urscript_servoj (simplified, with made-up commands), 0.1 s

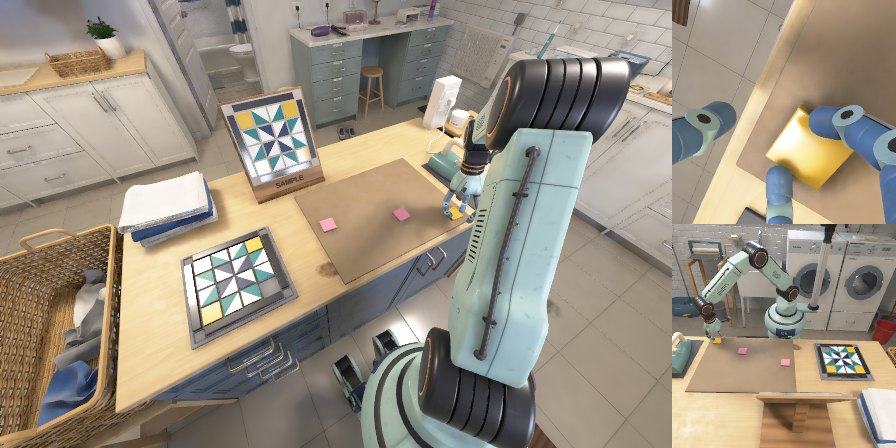R joints 50 33 91 -4 61 -44, 269 -411 37, -26 1 -97, 96 -7 -26, 48, tips 0 -41 147, 25 12 149, -25 10 149. Torso joints 222. Base. Camera 41 175 601, 53 -29 -79, -48 -88 0
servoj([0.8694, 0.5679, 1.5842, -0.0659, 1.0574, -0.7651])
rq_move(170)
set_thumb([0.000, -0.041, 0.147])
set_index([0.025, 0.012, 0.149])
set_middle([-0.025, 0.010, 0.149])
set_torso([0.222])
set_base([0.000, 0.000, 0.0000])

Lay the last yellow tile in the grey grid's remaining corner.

servoj([0.8688, 0.5620, 1.5866, -0.0684, 1.0614, -0.7640])
rq_move(197)
set_index([0.011, 0.008, 0.145])
set_middle([-0.009, 0.008, 0.144])
